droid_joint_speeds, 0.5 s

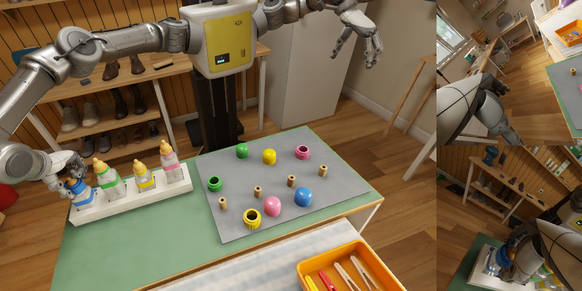R joints 88 77 -132 36 -49 110 -18, 485 -685 958, 0 0 -100, -94 33 0, 55, tips 13 15 134, 26 86 135, 7 86 135, -11 44 71. L joints 80 77 -57 143 72 -98 98, 530 241 1096, 0 0 -100, -96 -29 0, 104, tips 9 10 133, 25 -112 135, 7 -113 135, -11 -113 131. Torso joints 665. Base. Camera 1024 -445 1413, -70 26 -66, 42 90 -9

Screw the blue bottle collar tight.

[0.39, 0.37, 0.23, 1.08, -1.25, -0.54, -0.99, 0.47, 0.000, 0.000, 0.000, 0.000, 0.000, 0.000, 0.000, 0.000, 0.000, 0.000, 0.000, 0.000, 0.00, 0.00, 0.00, 0.00, -0.01, 0.00, 0.00, 0.00, 0.000, 0.000, 0.000, 0.000, 0.000, 0.000, 0.000, 0.000, 0.000, 0.000, 0.000, 0.000, 0.002, 0.000, 0.000, 0.000]
